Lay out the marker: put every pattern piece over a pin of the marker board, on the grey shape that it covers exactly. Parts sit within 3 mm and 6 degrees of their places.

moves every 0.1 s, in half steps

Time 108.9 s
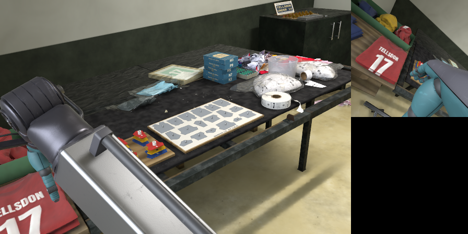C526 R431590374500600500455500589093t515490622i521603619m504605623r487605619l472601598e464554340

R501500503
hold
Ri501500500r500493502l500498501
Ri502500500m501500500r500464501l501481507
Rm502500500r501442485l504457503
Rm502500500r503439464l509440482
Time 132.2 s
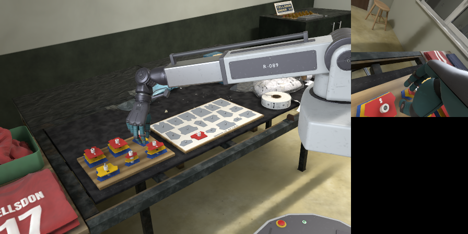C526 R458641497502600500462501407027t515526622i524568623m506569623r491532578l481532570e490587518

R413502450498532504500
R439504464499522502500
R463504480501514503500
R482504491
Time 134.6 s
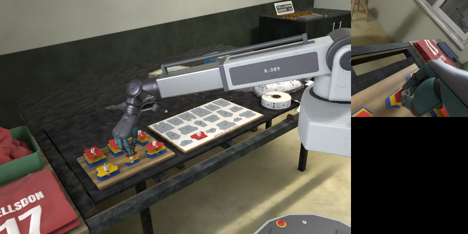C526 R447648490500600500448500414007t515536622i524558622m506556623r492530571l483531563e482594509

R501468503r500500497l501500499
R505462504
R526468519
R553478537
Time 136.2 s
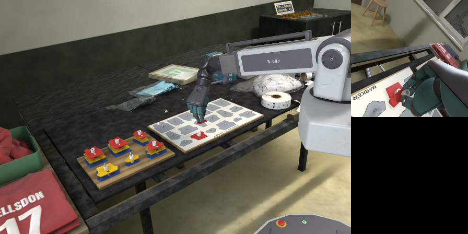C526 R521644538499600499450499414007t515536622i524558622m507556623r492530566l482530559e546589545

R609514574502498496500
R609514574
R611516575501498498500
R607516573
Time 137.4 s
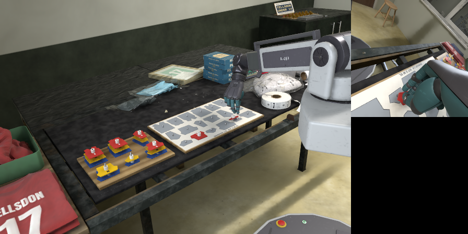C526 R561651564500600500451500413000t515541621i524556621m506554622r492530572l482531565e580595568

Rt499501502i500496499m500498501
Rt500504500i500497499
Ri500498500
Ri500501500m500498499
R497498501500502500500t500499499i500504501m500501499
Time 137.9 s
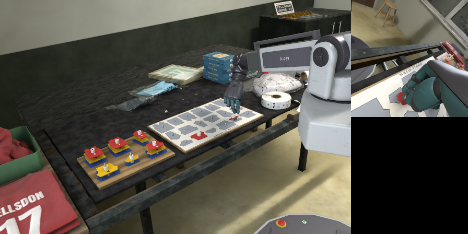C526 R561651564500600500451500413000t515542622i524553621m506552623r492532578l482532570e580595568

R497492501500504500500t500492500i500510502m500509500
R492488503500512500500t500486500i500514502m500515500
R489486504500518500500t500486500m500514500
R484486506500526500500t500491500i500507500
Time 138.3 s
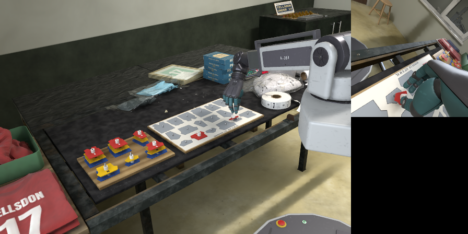C526 R560649564500600500444500417020t515530622i524566623m507565623r492532578l482532570e581593567

R481486507500530500500
R484488506500530500500i500501500
R487490505500526500500
R490494502500518500500
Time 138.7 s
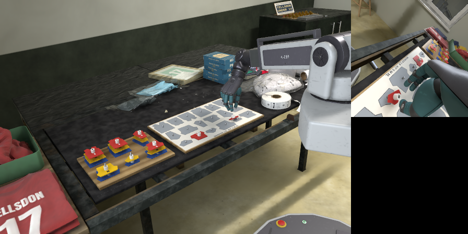C526 R556646565500600500428500431027t515526622i524569623m507568623r492532578l482532570e583590565

R493496501500510500500
R495498502500506500500
hold
hold
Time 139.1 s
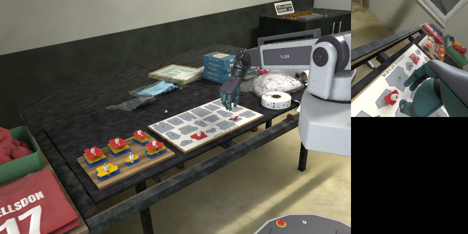C526 R556646566500600500424500435027t515526622i524569623m507568623r492532578l482532570e583590564

R496506503491500491500
R496512505484498483500
R489520508481498480500
R489528510479498479500t500502500i500498500m500499500
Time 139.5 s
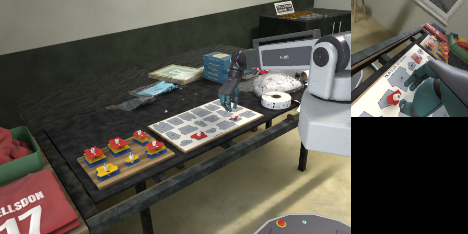C526 R555648566510599491425502434027t515526622i524569623m507568623r492532578l482532570e578593570

R495534506479498479500t500505500i500495500m500496500
R500534500481498480500t500505500i500495500
R503528495488500488500t500505500i500494499m500495500
R504522495t500504500i500494499m500495500
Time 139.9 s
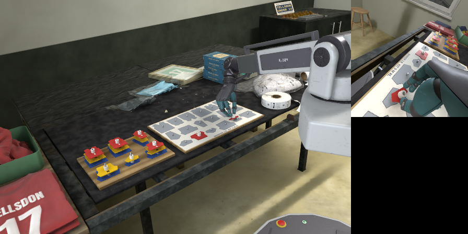C526 R555654566523595479426503433019t515531622i524564623m506565623r492532578l482532570e572601577

R504514497t500504500m500495500
R501510498t500504500i500498500m500495500
Rt500499500i500498499m500495500
R501506498i500501500m500495500
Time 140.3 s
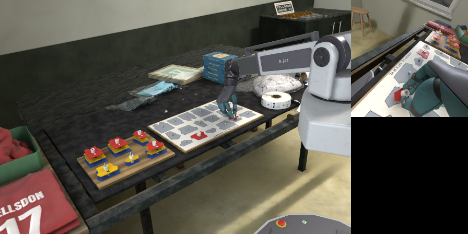C526 R556657565523595478426503433010t515534622i524559622m506558623r492532578l482532570e572602576

Ri500502500m500495500
R500506500i500505501m500495500
Rt501503500i500503501m500500499
Rt501508498i499499500m499499499r500499496l501500497
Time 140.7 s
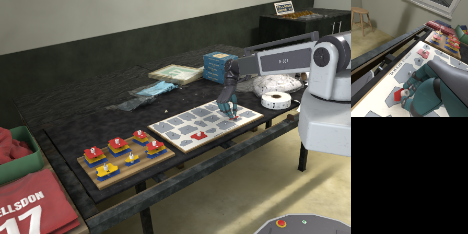C526 R556657565523595478426503433010t515533622i524562623m507554623r492532578l482532570e572603576

Ri499497499l501499496
Ri499496499m500497499r500499496l502499496
R499504497502500501500t500505499r500499496l502499496
R499496497506500505500r500499496l501499496
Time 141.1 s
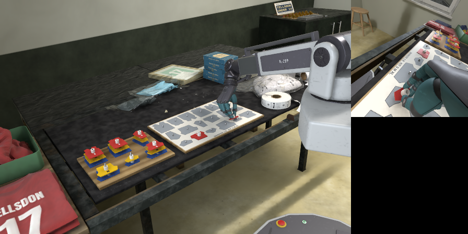C526 R556657565523595479426503433007t515536621i523561622m506554622r492531574l483531566e572602576

R499486497512500512500r500499496l501499496
R502474496517500519500r500499496l501500497
R504468497522498524500i500496499r500499496l501500498
R509470495521484526500t500503499i500498499m500499499r500499496l500501499
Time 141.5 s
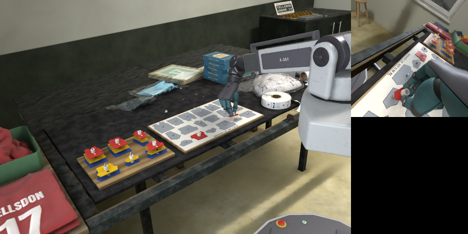C526 R556652565511599490426502433007t515536622i523561622m507554623r492529570l484530561e578596569

R516476494517470524500r500500497
R519490493511460514500l500501501
R518502495505456504500r499500499l500500502
R512512497500466500500
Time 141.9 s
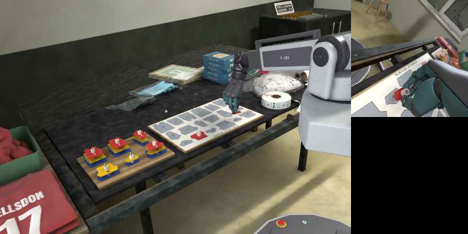C526 R560650564500600501447500415007t515536622i524561622m507555622r492529568l483531560e581593567

R507514499498482499500t500504499i499497500m499498500
R503510499498492499500t500503499
hold
hold
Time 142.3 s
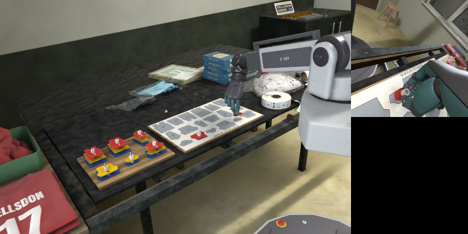C526 R561651564500600500454500411007t515536622i523561623m506554623r492529568l482531561e580595568

Rt500504499i500496499m500498499r500501500
R497502501
R497506501500490500500
R498512499500480500500
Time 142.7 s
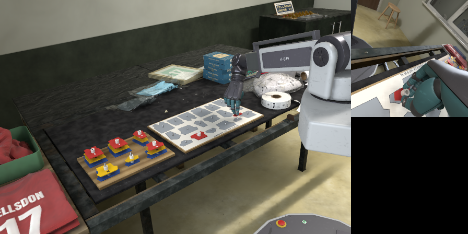C526 R561652564500600500457500410007t515535622i524560622m506554623r492530569l482531561e579596569

R498516499500484500500
R500516500t500506498r500500498
R500518500m500498499l501500500
R497518501t500504499i500498500
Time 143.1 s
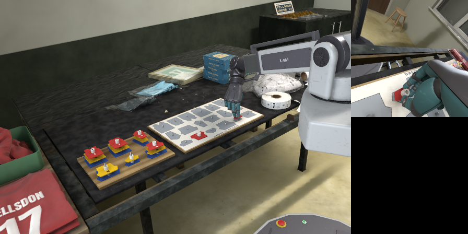C526 R561656563500600500464500407006t514536622i524560622m506554623r492530569l482531561e577599569

R497516501t500501500i500499500m500499500r500500499
R499514502t500499500i500499500m500501500r500500501l500500501
R500510500t500499500i499500500
Rt500498500i500501500m500501500
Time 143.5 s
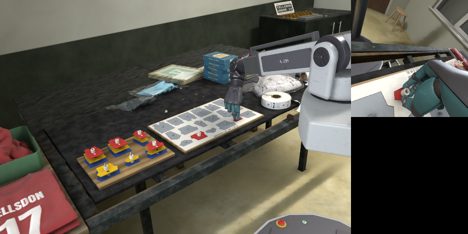C526 R561658563500600500463500407008t514535621i524561623m506554623r492530569l482530562e577601569

Rt500497501i500501500m500502500
Rt501495501i500503500m500504500
Rt501490501i500508500m500511500r500500502l500500502
R499502502t501487501i500509500m500516500r500500504l500501506
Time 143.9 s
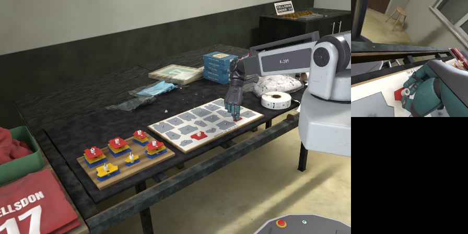C526 R561658563500600500464500407012t514534621i524565623m506558622r492530570l482530562e577601569

R499498502i500506500m500516500r500500505
R497480501t500497501m500514501r499500504l500501505
R490464498t500502500m501502501r499501503
R464460487i500499500m501496501l500501502
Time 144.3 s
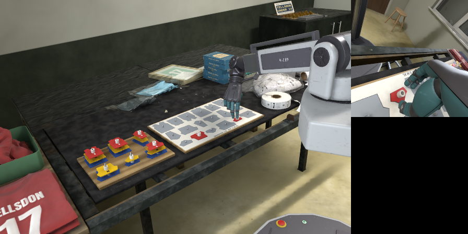C526 R559653563500600500463500407032t515525622i524571623m506573623r491530576l482531568e577597569

R433464477500502500500i500498500m500494500r500501502l500501502
R404474465500504500500i500498500
R383482457500504500500
R373486455500504500500l501500501
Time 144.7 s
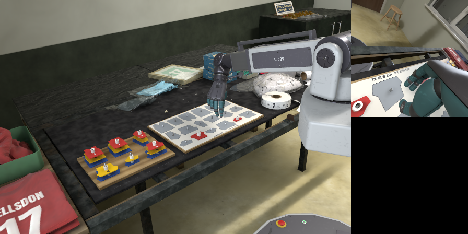C526 R538648555501600500461501408028t515526622i524569623m506569623r491531578l482532570e561592563

R371488454499506502500
R371490454499506502500
R371490454499504502500
R370488451499504502500
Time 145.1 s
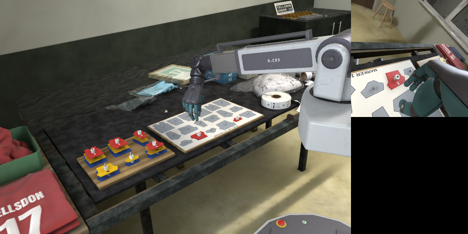C526 R510645545501600500459501409028t515526622i524569623m506569623r491531578l482532570e538590555

R372490452499506502500
R371490454499506502500
R371488454
R371490454498504504500
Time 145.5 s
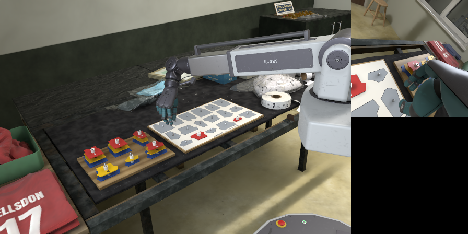C526 R487643535502600500456501410028t515526622i524569623m506569623r491531578l482532570e514588548

R369492453498506504500
R369494453499506502500
R371496454501506503500
R371500454
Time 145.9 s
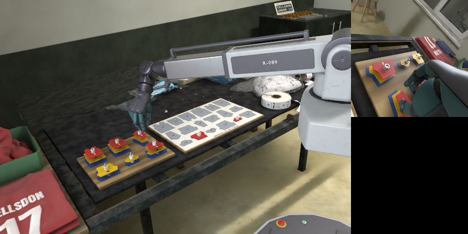C526 R455641523501600500452501412028t515526622i524569623m506569623r491531578l482532570e490588540

R373502455499504502500
R384502460499506502500
R401502466
R432504476
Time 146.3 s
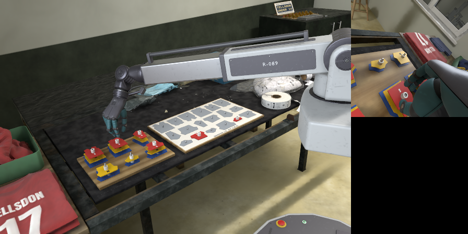C526 R434641515501600500450501413028t515526622i524569623m506569623r491531578l482532570e467588532

R458506486499502502500
R482504496
hold
hold
hold
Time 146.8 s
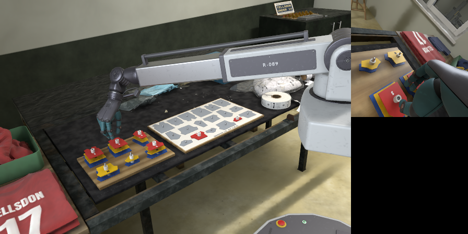C526 R429642513500600500449500414028t515526622i524569623m506569623r491531578l482532570e462589531

hold
hold
R501498503
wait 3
R503508504t500503500i500495500m500497500
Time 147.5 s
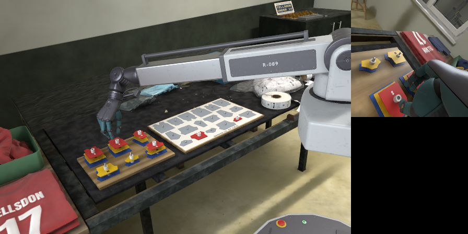C526 R429642514500600500449500414028t515526622i524569623m506569623r491531578l482532570e463589531

R505516507500502500500t500505500i500494500m500496500
R507524508i500493499m500496500
R506528505t500504500i500494499m500496500
R503526504t500504500i500495499m500496500
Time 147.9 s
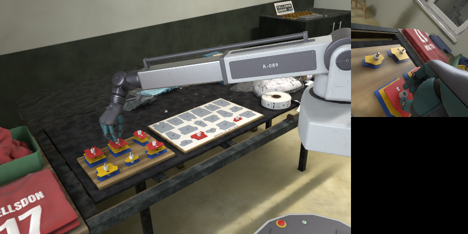C526 R430648515500600500449500414015t515532622i524560622m506563623r491531578l482532570e464593532

R501518503t500504500i500498500m500496500
Rt500504500i500499500m500496500
R502504501t500504500i500504501m500496500
Rt500504500m500496500
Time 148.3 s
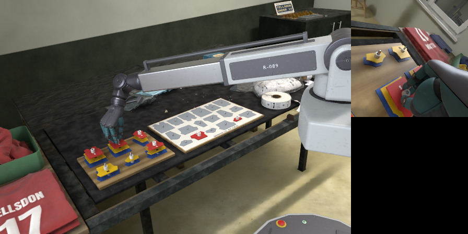C526 R430649515500600500449500414010t515535622i524560622m506559623r491531578l482532570e464595532

Rt500499500m500495500
R499500502t500503498i500496499m500499499r500500499
Rt500508497i499493499m500498498r500499496l501500497
Rt500508498i499495499l502499496
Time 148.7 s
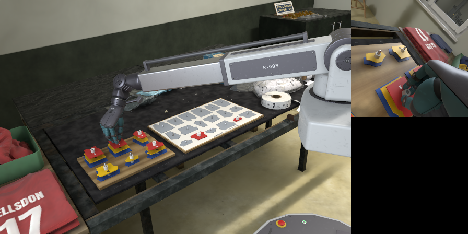C526 R430650515500600500449500414008t515536621i524560622m506558623r491531578l482532570e464595532

Rt500504499r500499496
R500498500r500499496l501499496
R500488500r500499496
R501478503r500499496
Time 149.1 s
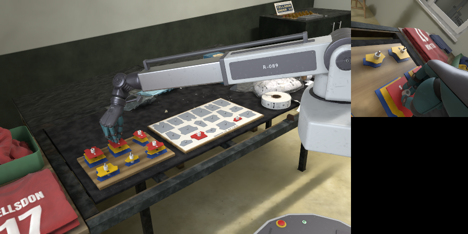C526 R430649515500600500449500414008t515536622i523559622m506558622r492530573l483531564e464595532

R501468503
R503462504500504500500
R514468513500522500500i500499500r500500497l501501499
R529480527500544500500
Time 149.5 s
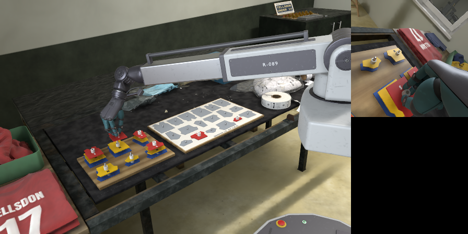C526 R431642516500600500443500418008t515536622i523559622m506558622r492529571l483531563e467589532

R545488541500564500500
R554492550500578500500t501505498i500498499r500500498
R558496554500584500500t501506498i500497499m500497499r500500497
R558500554502588501500t501507498i499496499l500500499
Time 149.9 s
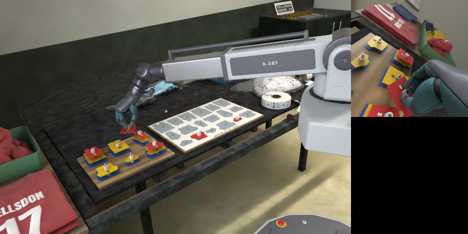C526 R443640527500600499405500467007t515537621i524560622m506558622r492529569l483531561e488587531

R558500554502588501500r500500496
R559500553501588498500l501500499
R558500554501588498500r500500497l501500499
R558502554503586499500
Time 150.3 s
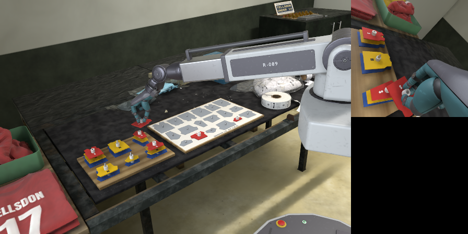C526 R456640539500600499405501532007t515537622i523560622m506558622r492529567l483531559e504586524

R558504554503586499500
R556506554503588499500
R556510555503588499500
R557514556504588497500
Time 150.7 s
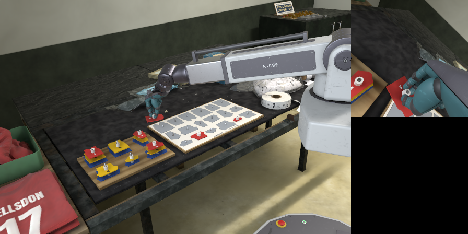C526 R469642550499600499444500583007t515537622i523560622m506558622r492529566l483531559e510587520

R558518554502588496500
R558520554502588496500
R557522556502588496500
R556522555502588496500
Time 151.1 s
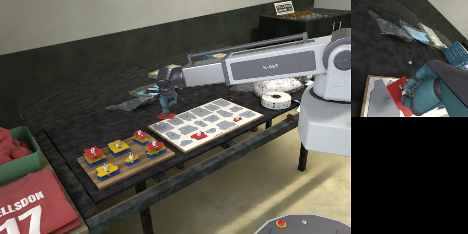C526 R480645560499600499498501600007t515537622i523560622m506558622r492529566l483531559e507590523

R550524548502578496500
R543524540501564498500
R528522529501546498500
R516520517499528497500
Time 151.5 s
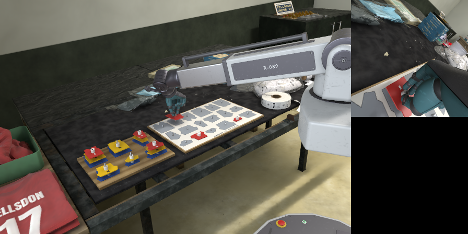C526 R489650569499600500546500589007t515537622i523560622m506558622r492529566l483531559e502595531

R507512508499512497500t500504498i500497499r499500498
Rm500498499r499500499l500500502
R499500502t500503499r499500500
Rt500504499r500500501l501500503
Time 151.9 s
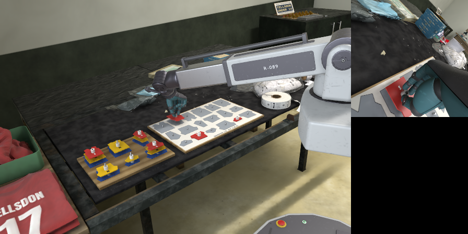C526 R490651570500600500549500587007t515537622i524559622m506558622r492529567l483531560e501596533

Ri499498500
hold
hold
R498500499
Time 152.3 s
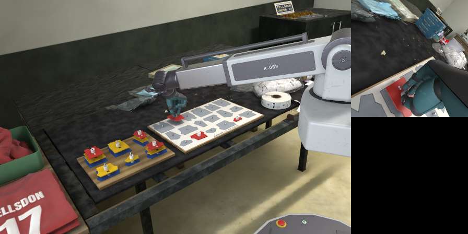C526 R490651570500600500549500587007t515537622i524560622m506558622r492529568l483531561e501596532

hold
hold
hold
R497504501500504500500
R494506499500506500500
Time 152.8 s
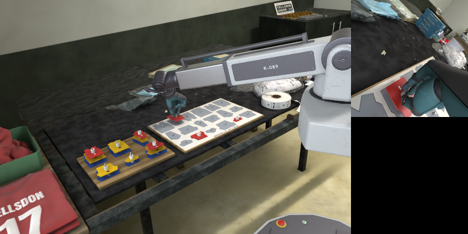C526 R489652569500600500550500587007t515537622i524560622m506558622r492529568l483531561e500596532

R496510500
R497514501500502500500
R499518502
R500520500t500503499r499500500l500500501
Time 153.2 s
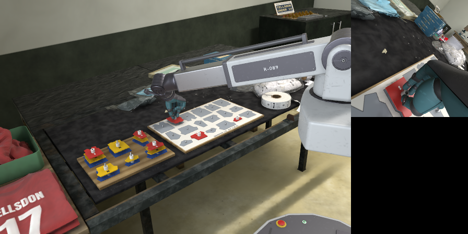C526 R489654569500600500552500586007t515537622i524560622m506558622r492529568l483531561e499599533

R502520501t500501500i500499500m500499500r499500500
R500518500t500499500i500501500m500501500r500500499l501500500
R499510502r501500499l501500500
Rt500499500i500501500m500502500
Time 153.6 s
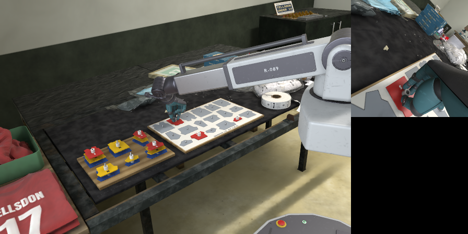C526 R489658569500600500552500586009t515536622i524561622m506559622r492529569l483531561e499602532

Ri500501500
Rt500496500i500504500m500504500
Rt500491500i500507500m500507500r499500503l500500502
R499500502t500488500i500507500m500508500r499501506l500500504
R499496502t500488500r499501506l500500505
